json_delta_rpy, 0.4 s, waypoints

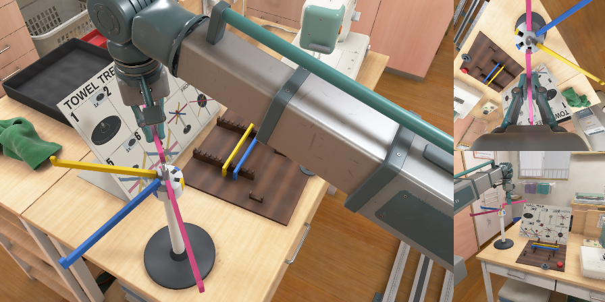R 706 -19 333, 0 -3 -100, 64 77 -3, 7. Camera 360 331 808, 33 -58 -74, -87 -50 0

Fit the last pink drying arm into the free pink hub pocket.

{"arm": {"position": {"x": 0.5, "y": 0.7, "z": -4.9}, "rotation": {"roll": 0.1, "pitch": -0.1, "yaw": -0.7}, "grip": 0.00}}
